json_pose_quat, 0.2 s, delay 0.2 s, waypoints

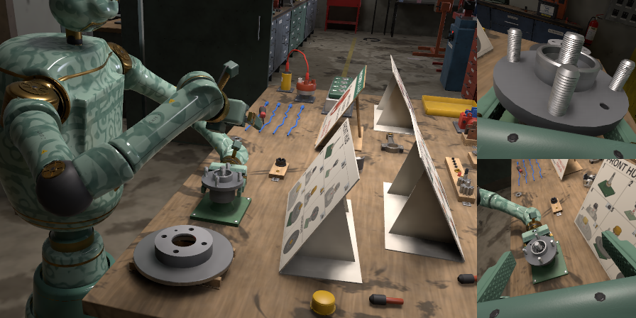R 482 -124 339, 22 84 -49, 97 -26 -1, 110. L 436 51 70, -5 -99 -9, -100 5 1, 92. Base. Camera 595 -1159 684, -9 92 -39, 99 11 4
{"right": {"position": [0.482, -0.124, 0.339], "rotation": [0.311, -0.686, -0.523, -0.399], "gripper": 0.110}, "left": {"position": [0.436, 0.051, 0.070], "rotation": [0.492, 0.509, -0.534, 0.462], "gripper": 0.092}, "base": [0.000, 0.000, 0.000]}

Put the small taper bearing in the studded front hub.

{"right": {"position": [0.479, -0.154, 0.335], "rotation": [0.242, -0.729, -0.558, -0.314], "gripper": 0.072}, "left": {"position": [0.438, 0.089, 0.069], "rotation": [0.491, 0.510, -0.534, 0.462]}}
